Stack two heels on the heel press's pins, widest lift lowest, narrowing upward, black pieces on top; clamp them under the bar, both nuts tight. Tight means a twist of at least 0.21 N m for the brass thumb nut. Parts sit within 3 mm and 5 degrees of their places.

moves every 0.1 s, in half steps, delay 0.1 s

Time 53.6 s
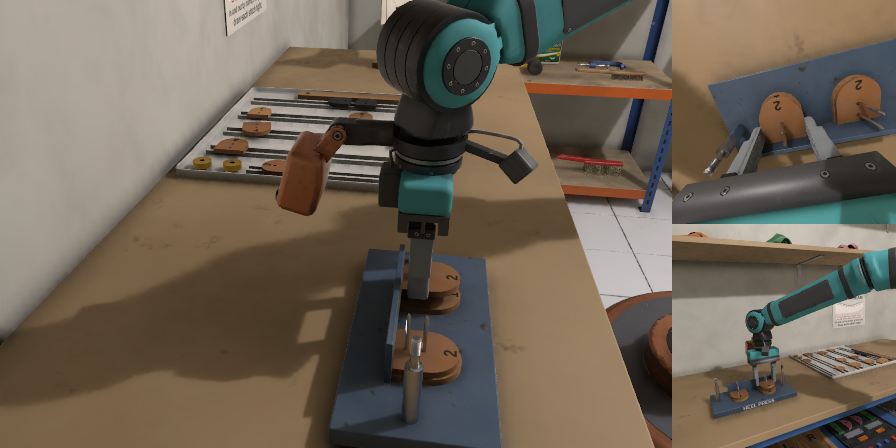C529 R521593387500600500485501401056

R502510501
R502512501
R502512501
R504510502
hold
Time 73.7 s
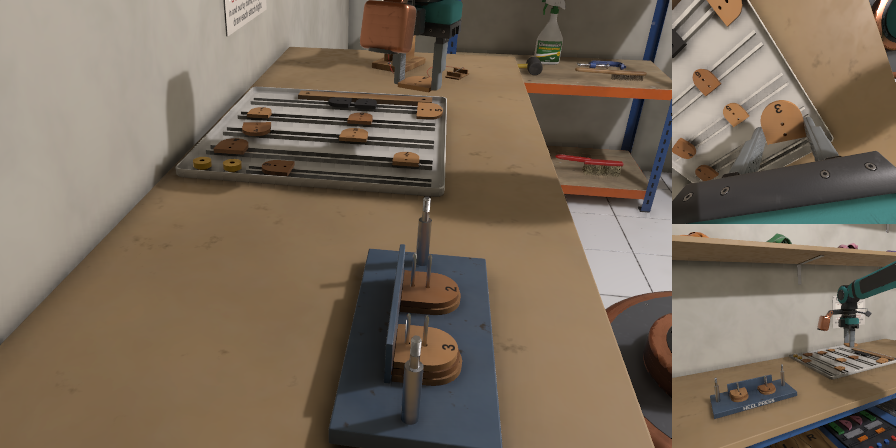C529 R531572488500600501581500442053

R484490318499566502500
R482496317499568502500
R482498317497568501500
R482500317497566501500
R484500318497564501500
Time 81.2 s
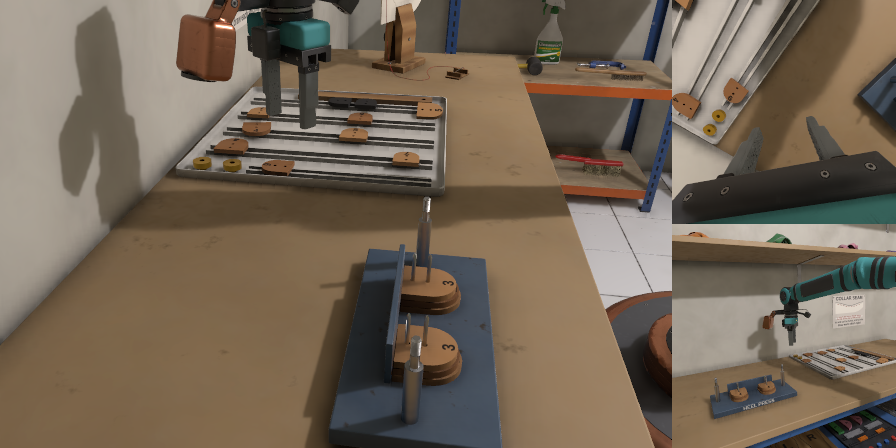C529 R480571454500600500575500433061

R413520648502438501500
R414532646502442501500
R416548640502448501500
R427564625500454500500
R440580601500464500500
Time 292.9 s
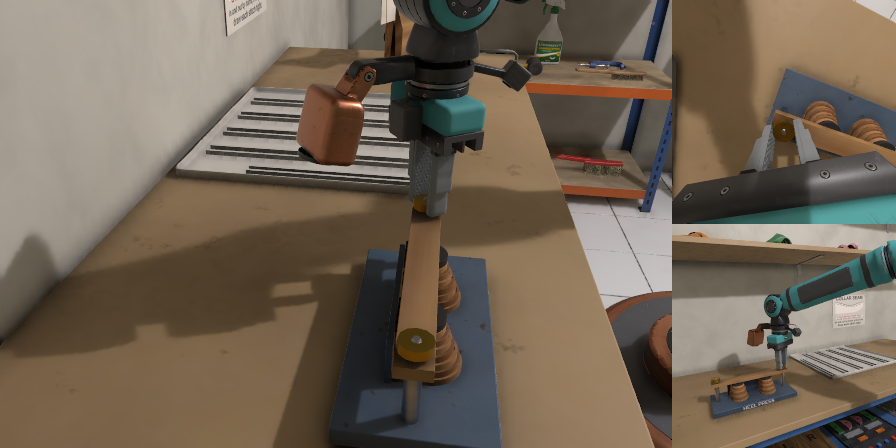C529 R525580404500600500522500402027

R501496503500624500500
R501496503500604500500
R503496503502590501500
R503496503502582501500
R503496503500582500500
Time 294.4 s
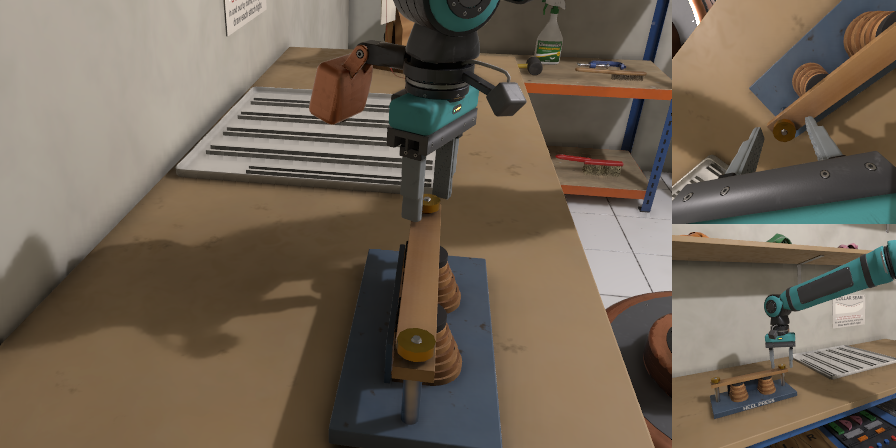C529 R525580404500600500441500419060

R502484501
R502466501
R509434504
R518402508
R549386522
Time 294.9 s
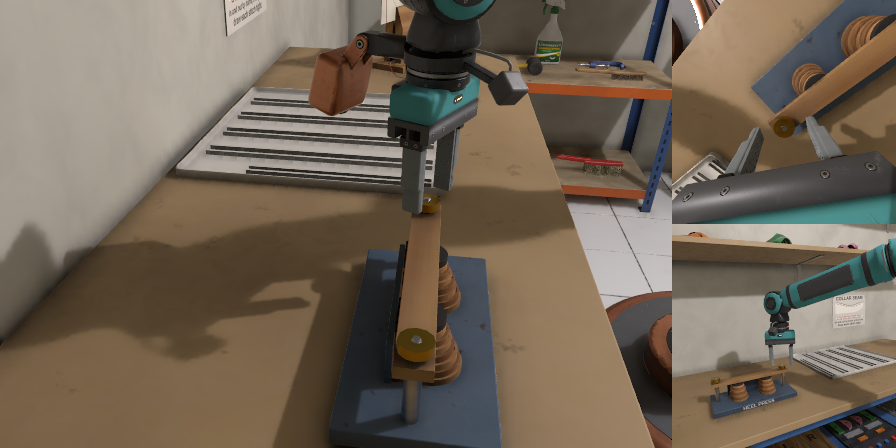C529 R525574404500600500442500419060

R589386537
R618406550
R630430553
R612456547
R587474536
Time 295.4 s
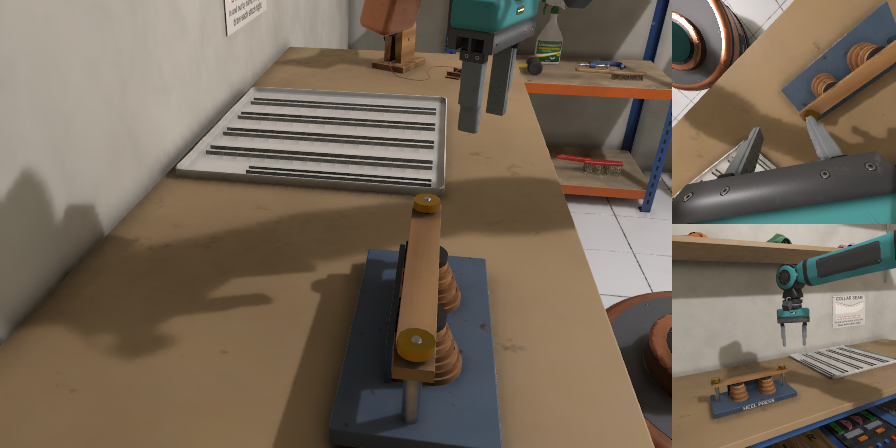C529 R544555412500600500441499419060

R553484523
R527492512
hold
hold
hold
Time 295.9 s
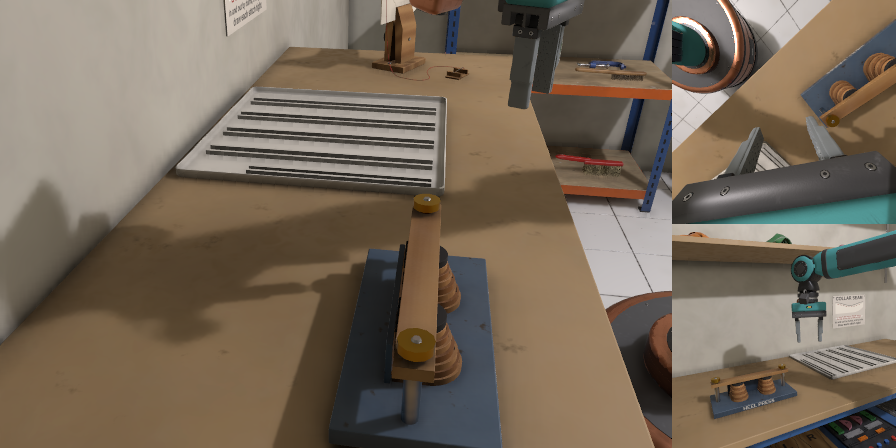C529 R553553416500600500441500419060

hold
hold
hold
hold
hold
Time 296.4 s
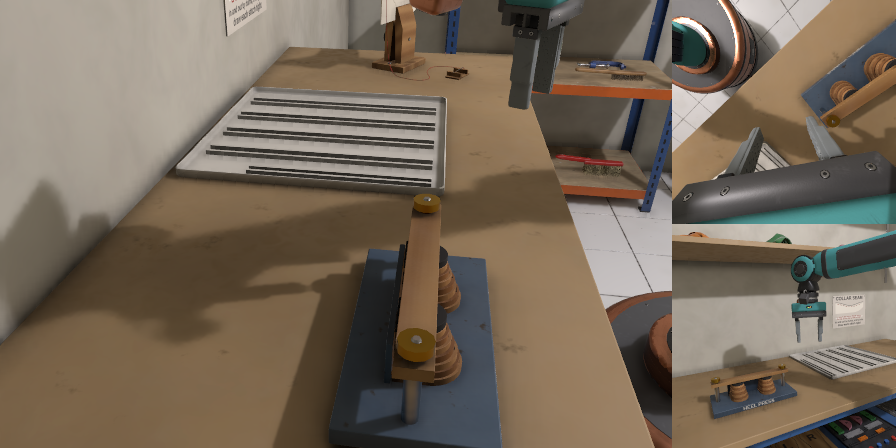C529 R553553416500600500442500419060

hold
hold
hold
hold
hold
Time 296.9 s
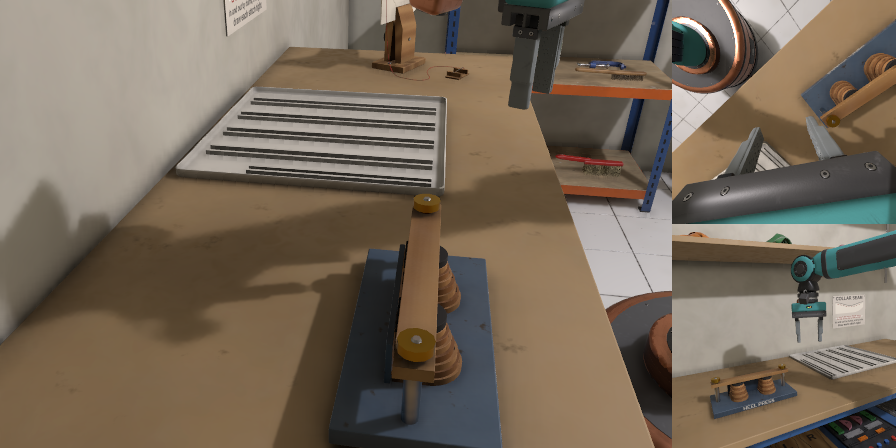C529 R553553416500600500442500419060

done
